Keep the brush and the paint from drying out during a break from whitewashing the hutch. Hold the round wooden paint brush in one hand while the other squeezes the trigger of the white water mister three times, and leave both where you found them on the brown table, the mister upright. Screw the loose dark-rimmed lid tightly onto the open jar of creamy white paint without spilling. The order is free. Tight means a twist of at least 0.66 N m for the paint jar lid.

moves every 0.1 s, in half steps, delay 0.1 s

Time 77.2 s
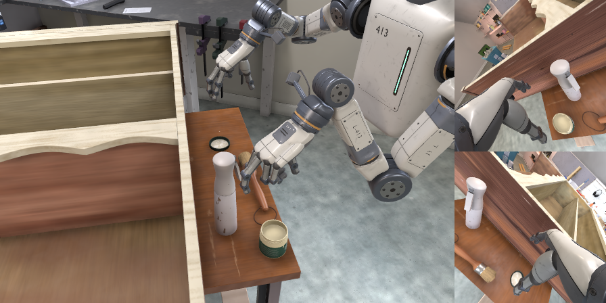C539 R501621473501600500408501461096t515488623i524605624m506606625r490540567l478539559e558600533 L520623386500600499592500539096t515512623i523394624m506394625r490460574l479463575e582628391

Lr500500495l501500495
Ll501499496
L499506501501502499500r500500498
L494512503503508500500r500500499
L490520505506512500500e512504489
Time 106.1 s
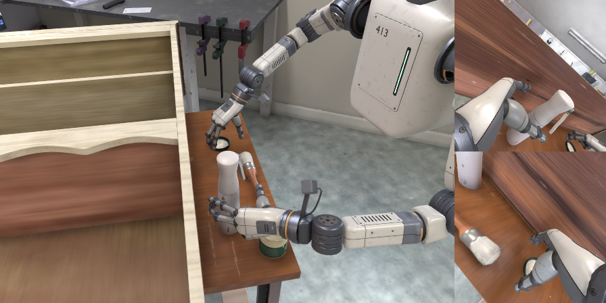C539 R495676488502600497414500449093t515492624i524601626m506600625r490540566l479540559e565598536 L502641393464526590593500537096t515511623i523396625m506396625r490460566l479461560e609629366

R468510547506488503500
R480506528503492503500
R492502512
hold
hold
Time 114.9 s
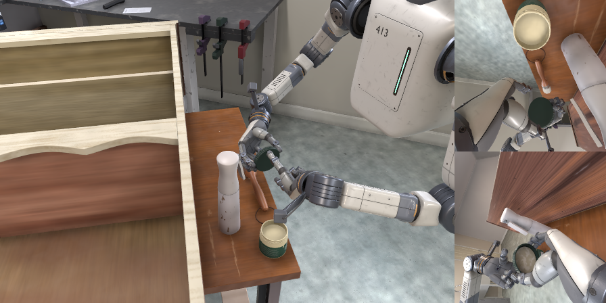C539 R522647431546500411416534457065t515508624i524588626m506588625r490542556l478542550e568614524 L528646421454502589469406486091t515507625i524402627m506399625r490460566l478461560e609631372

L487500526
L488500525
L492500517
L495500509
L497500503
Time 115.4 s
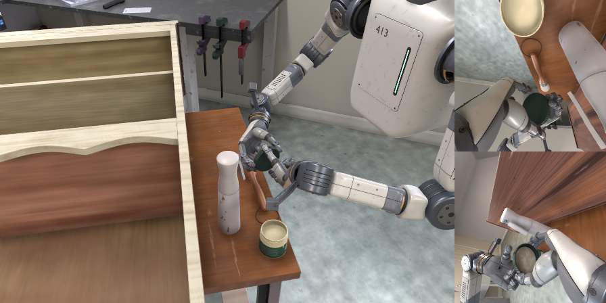C539 R522647431546500411416534457065t515508624i524588626m506588625r490542556l478542550e568614524 L525646428454503589468406486091t515507625i524402627m506399625r490460566l478461560e605632375

hold
hold
Lt500496500i500499499m500505500
Li500499499
Lt500497500i500498499m500505500
Lt500497500i500496498m500505500
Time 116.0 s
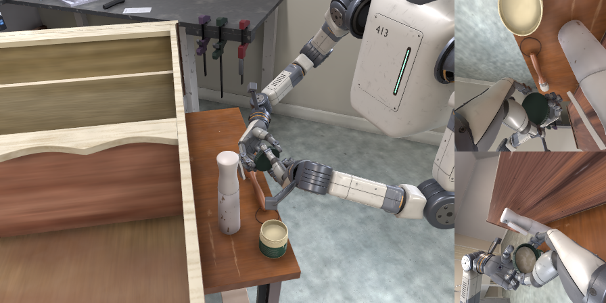C539 R522647431546500411416534457065t515508624i524588626m506588625r490542556l478542550e568614524 L524646428454503589468406486085t515503625i523404627m506403625r490460566l478461560e605632375

Lt500496500i500496498m500505500
Li500496498m500505500
Lt500497500i501491498m500505500
Lt500497500m500505500
Lm500505500
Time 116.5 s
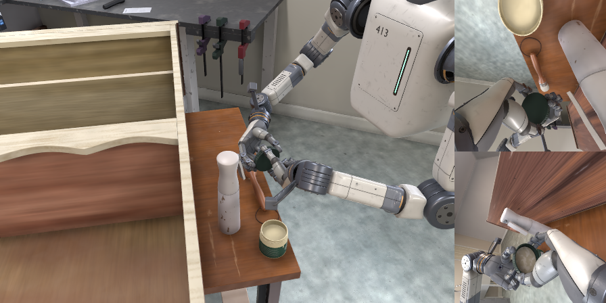C539 R522647431546500411416534457065t515508624i524588626m506588625r490542556l478542550e568614524 L524646428454503589468406486077t515499625i523403627m506411625r490460566l478461560e605632375

Lt500502500i500496499m500505500
Lm500505500
Rt500523497i500489500r500501500 Lm500505500
Lt500495500i500502500m500502499l501500499
R500502500 Lt501483500i499508502m500506498r500500497l501500498
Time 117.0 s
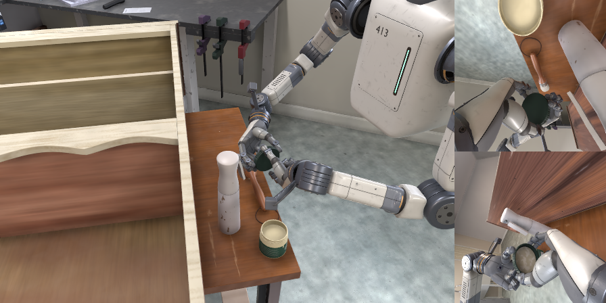C539 R522647431546500411416534457065t515508624i524588626m506588625r490543556l478542550e568614524 L525646428454503589468406487077t515500625i524397625m506418625r490460566l479461560e605632375

Lt501473499i499513503m500512497l501500497
Lt502473499i499512503m500515497r500500497
Lt501473497i500510501m500519496r500500497l500500497
Lt501475497r500500497
Lt501474497m500520495r500500497l500500498
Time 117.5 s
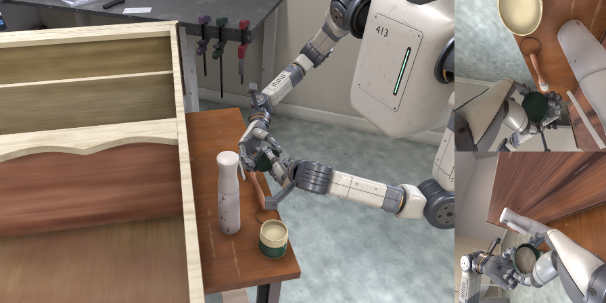C539 R522647431546500411416534457065t515508624i524588626m506588625r490543556l478542550e568614524 L524646428454502589469406486065t515494625i523412628m506416625r490460562l479461556e605632375

Lr500500497l501499498
L500502500l501499498
Rt501517499i499492500m500490499 Lr500499498l500499498
Rt500506500i500497500m500497500
Rt500499500i500501500m500501500
Rt500497500i500503500m500503500 Lt502474498r499499498l500499499
Rt500495500i500505500m500505500
Rt501485500i500513500m500514500r500498503l500498504
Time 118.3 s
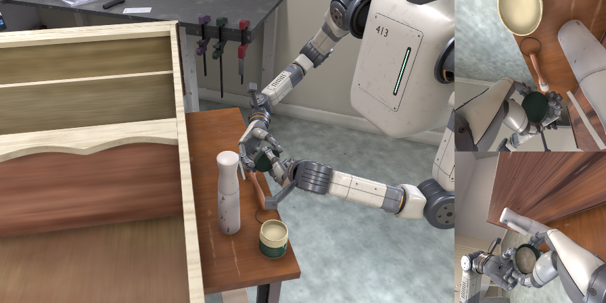C539 R522647431546500411416534457069t514506624i524590626m506591625r490543556l478542550e568614524 L524646428454503589469406487065t515494625i523412628m506416625r490459557l479459552e605632375

Rt501487500i500509500m500511500l500499503 Lr500498499l500500499
Rm500505500r500498506l501498505
Rt500499500m500499500r500500504
Rt500501500r500500503l500500502
Rr500500502l500500502 Lt499475497
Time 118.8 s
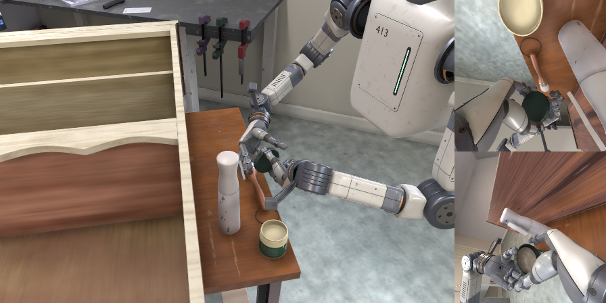C539 R522647431546500411416534457093t515492624i524598627m506602625r490541562l479539556e568614524 L524646428454503589468406486064t517493625i523412628m506416625r490457556l478458551e605632375

Rr500500502
Rr500500502l500500502
Rt500494499i500508498m500505500r500500502
R497500503l501500501
R496500507r500499501
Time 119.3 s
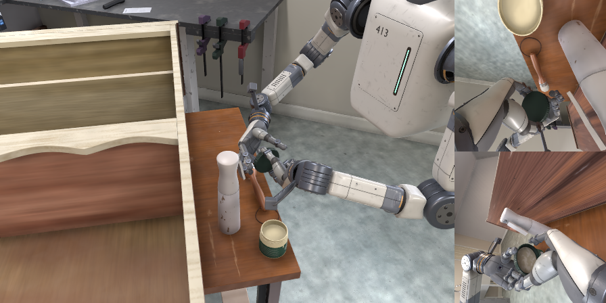C539 R522647431546500411416534457094t515492624i524599626m506602626r490541565l478540558e568614524 L524646428454503589468406486064t517493625i523412628m506416625r490457556l478458551e605632375

R494500513l501500501 Lt498475498m500520496
R491500519
R488500525 L500500497496502502500
R487502526 L500498492490506502500
R494504519501502501500 L499498483482512502500
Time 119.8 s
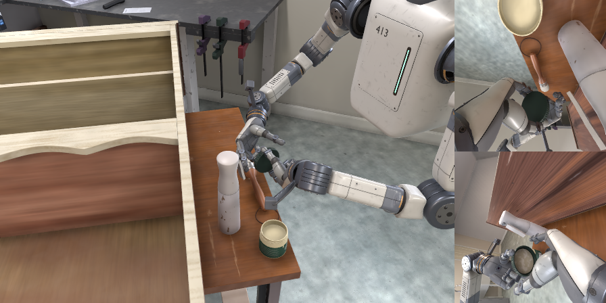C539 R520647435546500411416534457096t515488623i524604625m506606626r490540566l479539560e568613525 L524646428455503589469406488065t515493625i523412628m506416625r490457556l478458551e605632375

R500508508504506504500 L499498477473518506500
R511514494509508508500 L499496472465524509500
R523520480510510509500 L497494468459528509500
R530524470512512511500 L495496466459528509500
R532526467512514514500 L497496468459528509500
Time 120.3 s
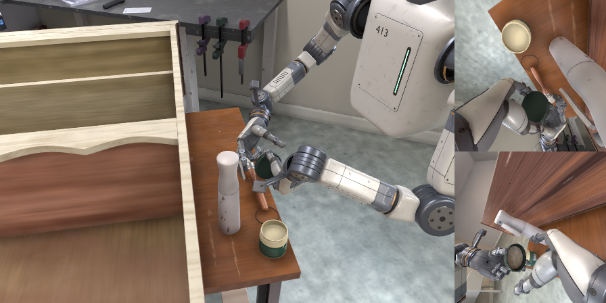C539 R521651436540508409412532464096t515488623i524604625m506606625r490540566l479540560e571613525 L525646421471527592475405520065t515493625i523412628m506416625r490457556l478458551e596628367

R534526466513514515500 L498496466457530509500
R534526466513514512500 L498496469458530508500
R535526464513514512500 L498494469458530508500e460466469
R534526466512514514500 L498496469458528511500e460456458
R535526464513514515500 L498496469458528511500e460448455
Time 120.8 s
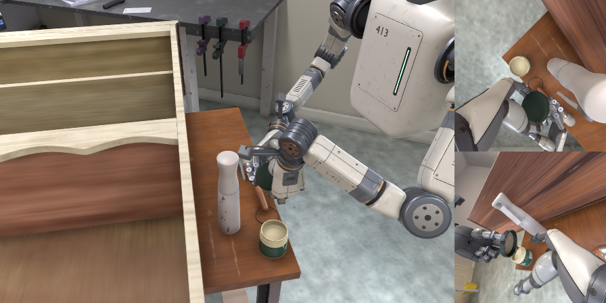C539 R530658426526524406405524480096t515488623i524604625m506606625r490540566l479540560e580615522 L525646412491560580494420560065t515493625i523412628m506416625r490457556l478458551e584620360

R532526464515514513500 L500496470458530508500e458444462
R522524463513514512500 L500496470458530508500e459442468
R511524464512512514500e495520476 L500498470457530509500e462444474
R495524466513512512500e489524471 L500500470459528509500e464446481
R484522464512512511500e483526465 L501498472459528509500e465444485
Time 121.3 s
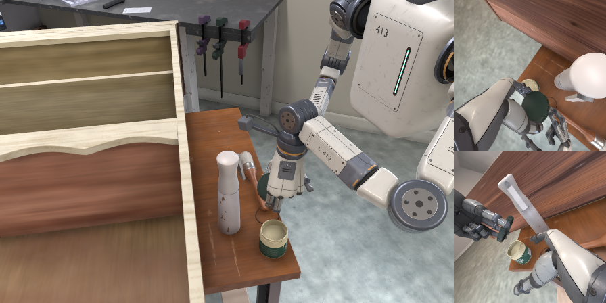C539 R536666415509539408401512496096t515488623i524604625m506606625r490540566l479540560e582621515 L525647401503589546524455586065t515493625i523412628m506416625r490457556l478458551e572602349

R476520464510510509500e481526461 L501498472458528511500e464446492
R471520463510510509500 L501500472458530508500e469454499
R472518469510510509500 L502502474462526506500e472460504
R475514472508508510500 L502502480468522506500e476468505
R483510480506506505500 L501500487478516504500e485482505
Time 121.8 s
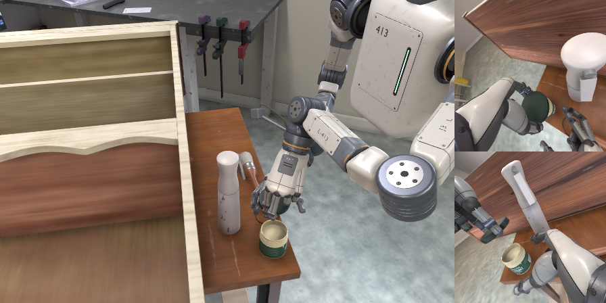C539 R529672407497548412400503506096t515488623i524604625m506606625r490540566l479540560e579627506 L526647392503599512547488588065t515493625i523412628m506416625r490457556l478458551e565591348

R489508488503504503500 L501500490486508504500
R494504495501502501500 L501500496493504502500
hold
hold
L500500500
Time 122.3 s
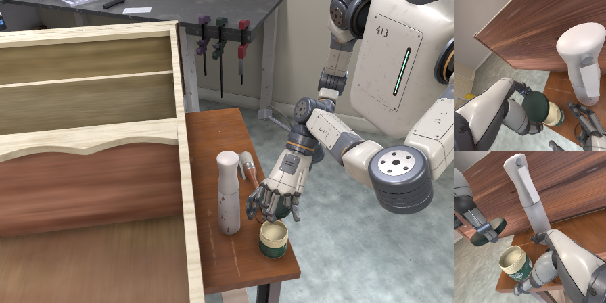C539 R527674404492550414400500509096t515488623i524604625m506606625r490540566l479540560e578629501 L526647390501600499554500584065t515493625i523412628m506416625r490457556l478458551e563589349

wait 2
R500502497 L500504500
R498506493 L500510500
R496510486 L500516500
R496514480 L500522500
R497516473 L500530500
R497518470 L499534501
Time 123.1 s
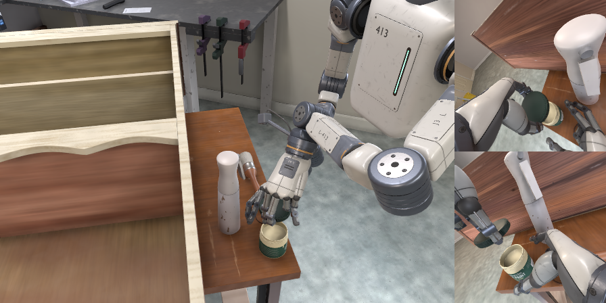C539 R526676401492550414400500509096t515488623i524604625m506606625r490540566l479540560e578630498 L526650390501600500554500584065t515493625i523412628m506416625r490457556l478458551e563591349

R497518470 L497534500501500501500
R497518470 L500534500
R497518470501500501500 L500530497
R497514476 L500526500e499504504
R498510485 L500518500
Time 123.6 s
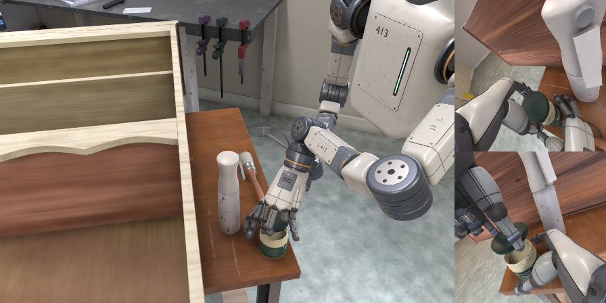C539 R525681393492550414400500509096t515488623i524604625m506606625r490540566l479540560e578633488 L525660390501600500554499584065t515493625i523412628m506416625r490457556l478458551e564595351

R498506490 L497510500
L500504500
hold
hold
hold
Rt500511502i500496501m500495500
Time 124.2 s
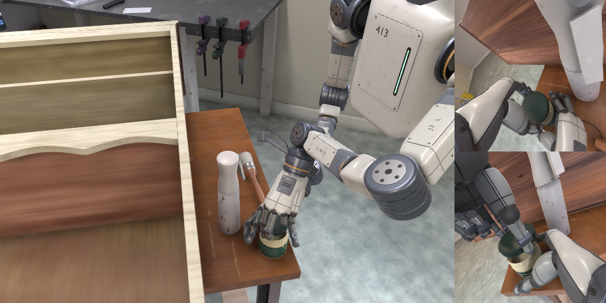C539 R525682390492550414400499509096t515488623i524604625m506606625r490540566l479540560e577633486 L525662390501600500554499584065t515493625i523412628m506416625r490457556l478458551e564595351

hold
Rt500509501i500497500m500496500
Rt500505500i500502499m500495500
Rt500505500
Rt500505500m500495500
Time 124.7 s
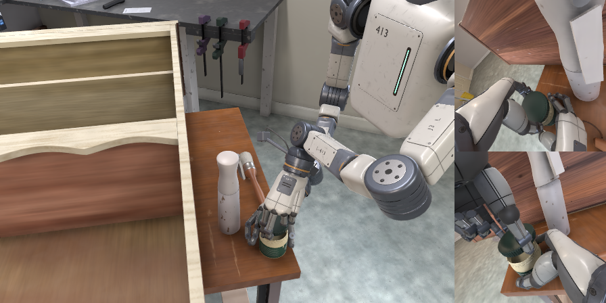C539 R525682390492550414400500509082t515500624i523595627m506599625r490540566l479540560e577633486 L525662390501600500554499584065t515493625i523412628m506416625r490457556l478458551e564595351

Rt500506500i501509498m500495500
Rt500505500m500495500
Rt500499500m501495500
Rt500498500m501495500
Rm500495500
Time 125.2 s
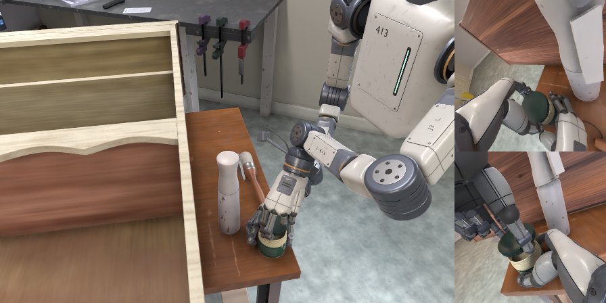C539 R525682390492550414400500509077t515504624i524602626m506591625r490540566l479540560e577633486 L525662390501600500554499584065t515493625i523412628m506416625r490457556l478458551e564595351

Rm500495500
Rm500495500
Rm500495500
R501500499t500505500i500499500m500498499
Rt501521499i499491502m500491498r500501498l500500498
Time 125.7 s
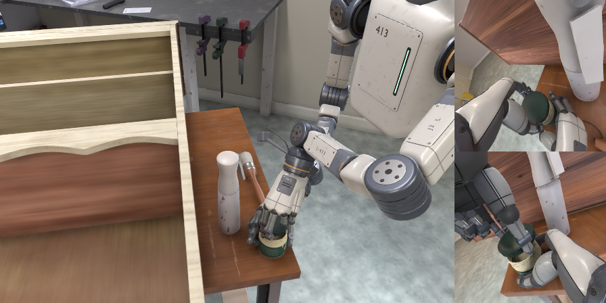C539 R525682390492550414400499509075t515503624i524602626m506584626r490540566l479540560e577633486 L525662390501600500554499584065t515493625i523412628m506416625r490457556l478458551e564595351

Rt502538494i499483503m499484496r500500497
Rt503544490i499482502m499477494r500500497l500500497 Lt498475497i500503500
Rm499476494r500500497
Rt503545488i499485500m499474493r500500497l501500498
Ri500486500r500500497l501501498
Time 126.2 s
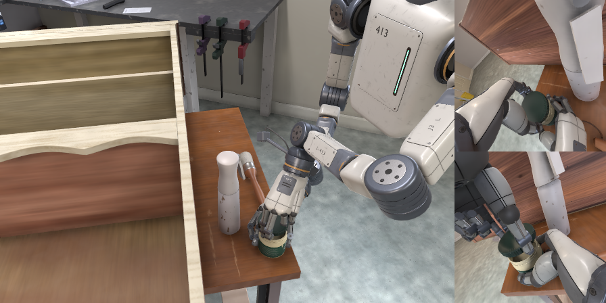C539 R525682390492550414400500509063t515509625i523590628m506584625r490540562l479540556e577633486 L525662390501600500554499584064t514493625i523412628m506416625r490457556l478458551e564595351

Ri500487500r500500497l500501498
hold
Ri500487500r500501497l500500498 Lt501476497m499521495
L500502500
Ri500488500r499501498l500501498 L500506500499500499500
L500508500497500497500
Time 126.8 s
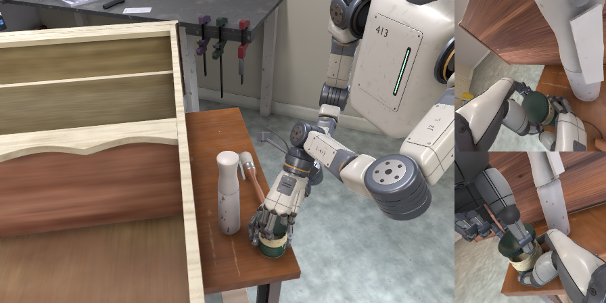C539 R525682390492550414400500509063t515508625i523589628m506583625r491541557l479541552e577633486 L525663390501600500554499584064t514493625i523412628m506416625r490457556l478458551e564595351

L501508499496500496500
Ri500488500m500476494r500502499 L501510499494500497500
L501510499494500497500
L500510500
L500510500
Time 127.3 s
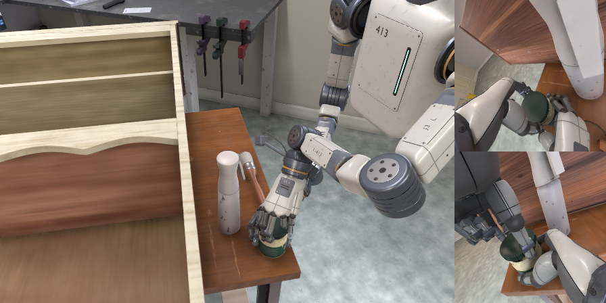C539 R525682390492550414400500509063t515508625i523589628m506583625r490543556l478542551e577633486 L525665389504600496554502584064t515493625i523412628m506416625r490457556l478458551e563597354

L500510500
L500510500
L500510500
L500510500
L500510500
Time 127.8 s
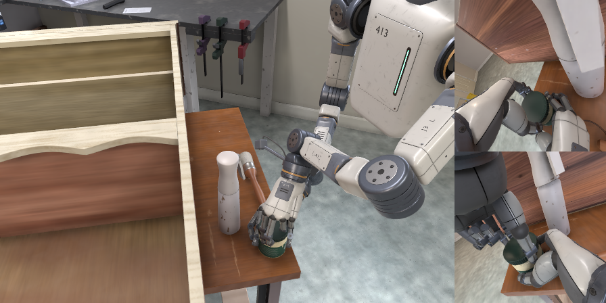C539 R525682390492550414400500509063t515508625i523590628m506583625r490543556l478542551e577633486 L526668389504600496554501584064t515493625i523412628m506416625r490457556l478458551e563598354

L499510499
R500500500 L500500500
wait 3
Rt502546488i500488500l500500499
Lt501475498i499503501m501520496
Lt501474498i499504501
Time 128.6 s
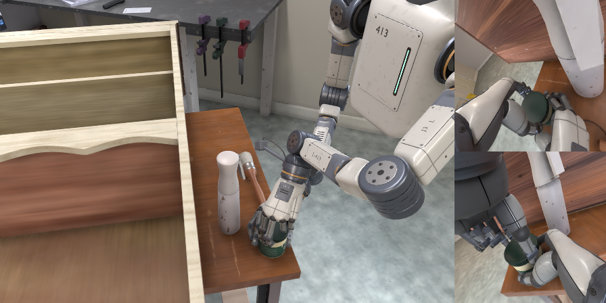C539 R525682390492550414400500509063t515508625i523590628m506584625r490543556l478542551e577633486 L525669390504600496554501584064t515493624i523412628m505416625r490457556l478458551e564599354

L500500497499514499500t502460493i498512501m500527493
L500500497499534499500t502458491i498514500m500528492
L500502497500556500500t502456490i499515499m500530491
L500502497501576499500e519458452
L500500497501586499500i499513499
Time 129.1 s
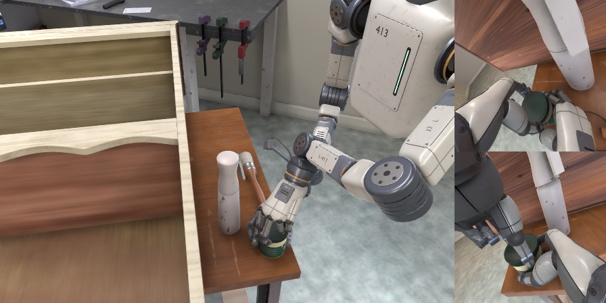C539 R525682390492550414400500509063t515508625i523590628m506584625r490543556l478542551e577633486 L525669389503600495573501569063t515493625i523414628m506417625r490457556l478458551e565596350

L500500497503588500500e527446449
L500500497503586500500
L500500497501588499500e539460457
L500500497501588499500e541472464
L500500497503588500500
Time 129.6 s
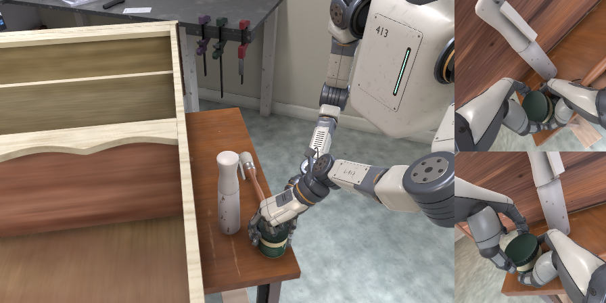C539 R525682390492550414400500509063t515508625i523589628m506583625r490543556l478542551e577633486 L525669389500600495600500493063t516492625i523413627m506416625r490457556l478458551e573583337

L500498497503576500500
L499498499501556499500
L501500501501534499500t498458490i500516500
Rt499546488i499489500 L503500503
R500500500500500500500 L500500500500498500500
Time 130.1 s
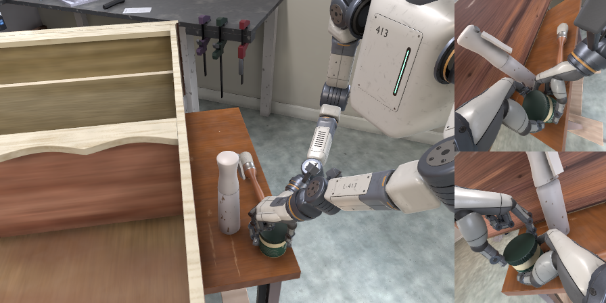C539 R525682390492550414400500510063t517508625i523589628m506583625r490543556l478542551e578633486 L524669388497600497578501438063t519491625i521411627m506416626r490457556l478458551e573574335

Lt495458490m500531490
hold
hold
Lt494458489
Lt497466493i501513500m500525493
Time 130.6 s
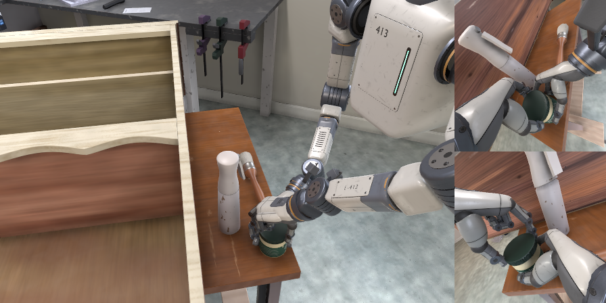C539 R525682390491549413401500511063t516508625i523589628m506583625r490543556l478542551e578633485 L524669388496600497580501439063t518492625i522412627m506416626r490457556l478458551e574574335

L500500500500496497500t498487499i500505500m500510498
Rt498546488i500489500m500476495 L501500501500490497500t501501500i500499500m500499500
L501500501500488497500t500503500i500497501m500497500
L500498503501488496500t500504500i500498501m500496500
L500492503501488496500t498512499i501490498m500490499r500501502l500501501
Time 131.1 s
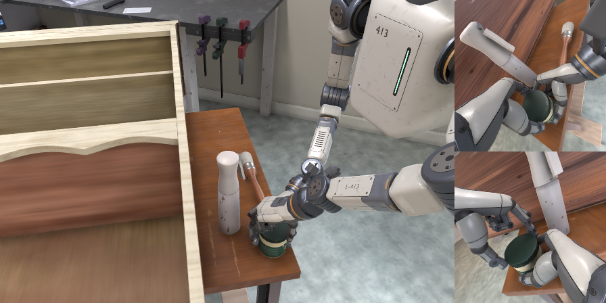C539 R525682390492549413400500510063t513509624i524589628m507584626r490543556l478542551e577633486 L525669389499600498585500447071t519495625i522408628m506412626r490457556l478458551e574576335

L500486503500486497500t497508499i501486496r500502506l501502506
Rt503545488i499489500m499475494 L499484501499472499500t497503500i502488497m500495500r500502504l500501504
L500484503500454497500i501497499r500503504l500501502
L502492504500428500500i501504501m500501500r500502504l501501503e503538506
L501498501500408500500i500503500
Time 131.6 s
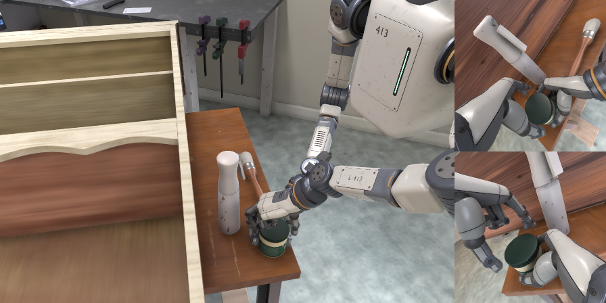C539 R525682390492550414400500510063t513509624i524589628m508584626r490543556l478542551e577633486 L525665389501600498596498474086t516502624i523398625m506404625r490460562l478460555e576577334

Rt504545488i499489500 L499500501499398501500i500502499
L499502501497394500500r500499501l500500502e461564551
L500502500497394500500r500499501
L501502501499396501500i500503500r500499501e462554566
L503506503499416501500i500503500r500500501
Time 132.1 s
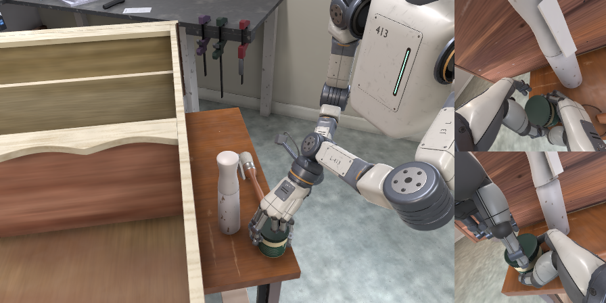C539 R525682390492550414400500510063t514509624i524589628m508584626r490543556l478542551e577633486 L525665389502600499569500572083t516502624i523403625m506405625r490460565l479461559e567597348

Rt504546488i499489500m498475494 L501510501499440499500r500500501
L501516499499466499500
L501522499500488500500t500499500
L500516500
Lt499500500
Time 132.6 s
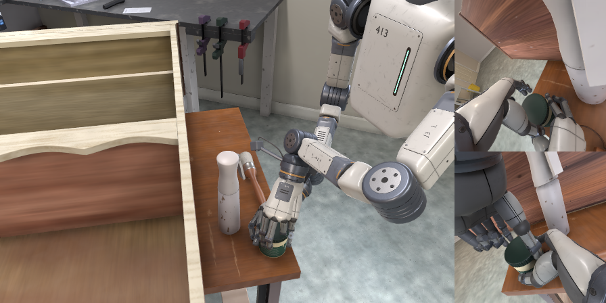C539 R525682390492550414400500510063t514509625i523589628m507584626r490543556l478542551e578633486 L525668389502600499545500589081t516501625i523405625m506405625r490460566l479461559e566602355

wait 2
Lt500496500i500505500m500505500
L503500500
Rt505546488i499490500 L503500500500502503500i500505500m500505500
L503500500t500502500i500505500m500505500
L501500499500502500500i500505500m500505500
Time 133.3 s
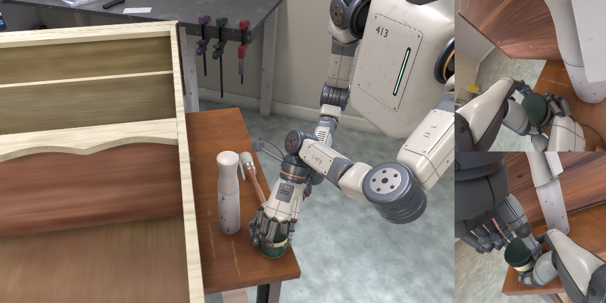C539 R525682390492550414400500510063t514508625i523589628m507584626r490543556l478542551e577633486 L525669390501600499546500589072t516497625i523410625m506410625r490460566l479461559e566603355

Li500505500m500505500
L500500500500506500500i501500500m500505500
L501500501500510500500t499493500i500504500
L500500503500522500500t500475499i499512499m500511498r500499498l500499498
L499500501501538499500t501458494i498521497m500519495r500500497l501500497e505478477
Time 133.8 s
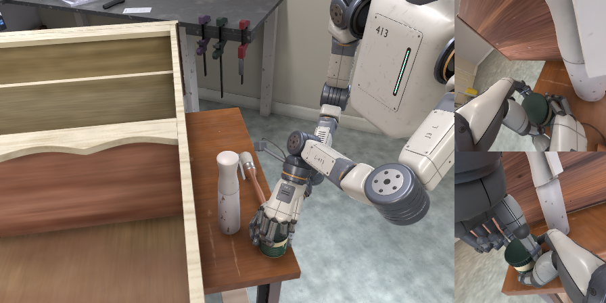C539 R525682390492550414400500510063t515508625i523589628m506583626r490543556l478542551e578633486 L525669389501600499550500587069t516498625i524414625m506415625r490460566l479461559e567602354

L499500501501564499500t502455492i498524497m499522494r500500497l501499497
L499500501501590501500t503454490i498526496m499524494r500500497l501499498e523452445
L499500501503602500500m500524494r500500497l500500498
L500498503501606499500r500500497l500500498e531438445
L500498503501604499500r500500497l500500498
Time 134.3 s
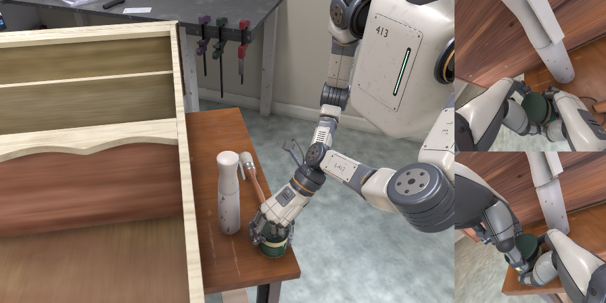C539 R525682390492550414400500510063t515508625i522590628m506583626r490543556l478542551e578633486 L525669390501600499593499537064t515495625i523415625m505416625r490460561l479460555e572592342

L500498503504600498500
L501498501503584500500i498527496r500499497l500499498
L501498501503558500500
L500498503501532499500
Rt501546487i501490500m499476494 Lr499499499l500499499
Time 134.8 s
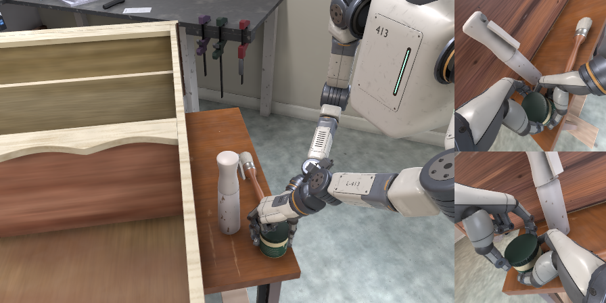C539 R526682390492549414400500510063t516508625i522589628m506583626r490543556l478542551e578633486 L525669390501600499590499457064t517494625i523415625m506416625r490459557l479459552e575578335

hold
hold
L500500500500500500500t500455490r500498499
hold
hold
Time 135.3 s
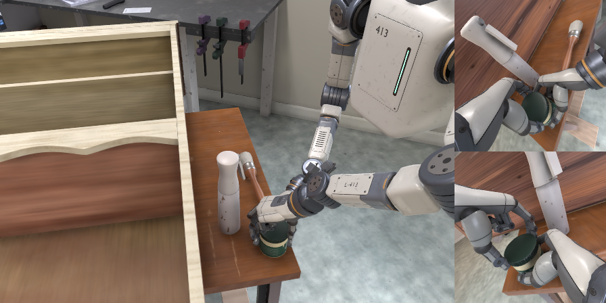C539 R526682390491549413401500510063t516508624i523589628m506583626r490543556l478542551e578633486 L525669390500600499588499453064t517494625i523415625m506416625r490458556l478458551e574577335

hold
L500500500500500500500
Lt499455490
hold
hold
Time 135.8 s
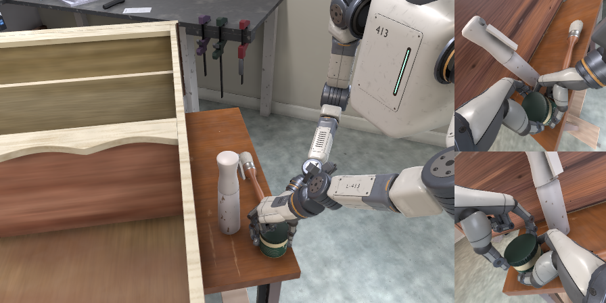C539 R526682390491549413401500510063t516508624i523589628m506583626r490543556l478542551e578633485 L525669389499600499588500453064t517494625i523415625m506416625r490457556l478458551e575577335

hold
Rt500546488i500490500 L500500503t499477498i500514499m500513498
L503498506500502497500t501500500i500501500m500501500
L503498506501502496500t500502500i500498500m500498500
Lt500503500i500496500m500496500
Lt499507500i501492500m500490500r500501502l500501501
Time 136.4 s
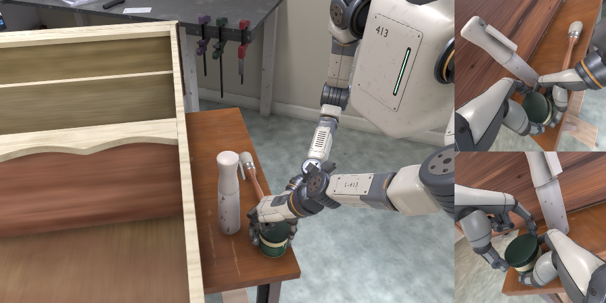C539 R525682390491549414401500510063t514508624i523589628m506583626r490543556l478542551e578633486 L525669390501600499588499453070t517497625i522412625m506413626r490457556l478458551e574577335

Lt498505499i501492500m501490499r500502505l500500503
Li502494500m501495499r500501504l500501503
Lt499499500r500502506l501503504
Lm500501500l501502504
L500500500r500501505l501501504
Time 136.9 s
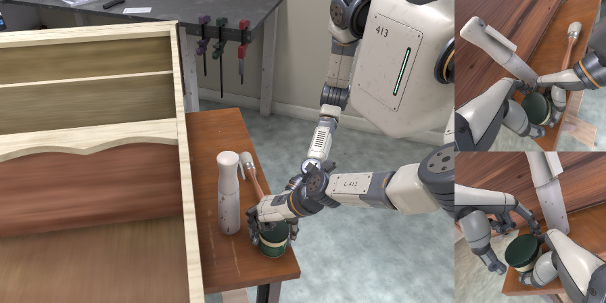C539 R525682390492549413400500510063t513508624i523589628m506584626r490543556l478542551e577633486 L525669390501600499588499453083t515502624i524403625m506405625r490459562l478461556e574576335

Rt504546488i500491500 L499496501i500501500r500500502
L499488501r500500502l500500502
L500484500500490500500i500502500e512502492
L501484499501472499500e522520490
L501488499500450497500e520536496
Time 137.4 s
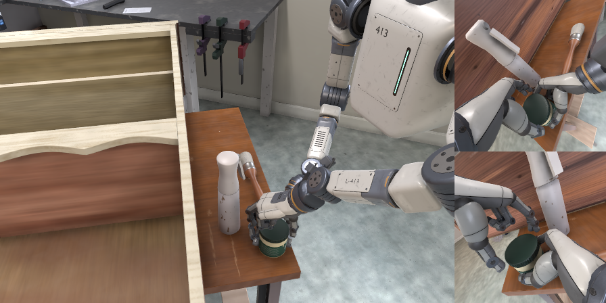C539 R525682390492550414400500510063t514508624i523589628m506584626r490543556l478542551e577633486 L525666390501600499591498458082t515501625i524404625m506405625r490460566l478461560e575576335

L500494500499430499500e507546507
L501500501497418500500
L501502501497416500500
L501502501497416500500e469548540
L501500499497414500500
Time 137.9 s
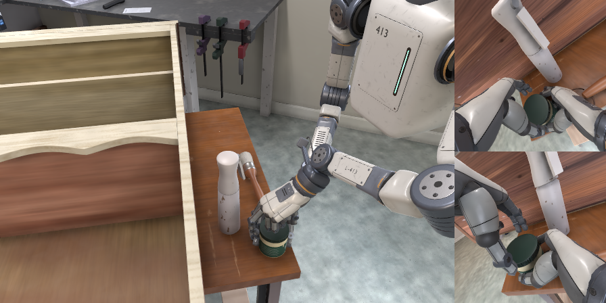C539 R525682390492550414400500510063t514508624i523589628m506584626r490543556l478542551e577633486 L525665391502600500596498527081t515501625i524405625m506405625r490460566l478461560e576589338

L501500499497414500500e463540553
Rt505546488i499491500 L501500499497414500500e462534557
L501502499497422500500
L503508500499440499500
L503514500499464499500
